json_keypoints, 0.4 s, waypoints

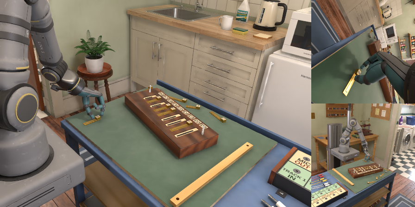R 358 125 32, -1 -34 -94, 100 -4 0, 14, tips 12 21 105, 13 58 105, 6 36 62. Base. Camera -71 -576 540, 63 60 -49, 71 -70 5
{"arm": {"points": [359.7, 165.9, 144.7, 341.5, 125.2, 32.0, 375.0, 124.0, 32.0], "thumb": [12.5, 20.9, 104.7], "index": [12.8, 57.6, 105.2], "middle": [5.6, 36.4, 61.9]}, "base": [0.0, 0.0, 0.000]}

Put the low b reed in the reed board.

{"arm": {"points": [359.5, 163.7, 138.4, 342.0, 123.2, 25.7, 374.4, 122.0, 25.7], "thumb": [12.6, 22.9, 104.7], "index": [12.8, 56.7, 105.2], "middle": [5.6, 36.3, 61.6]}, "base": [0.0, -0.1, 0.000]}
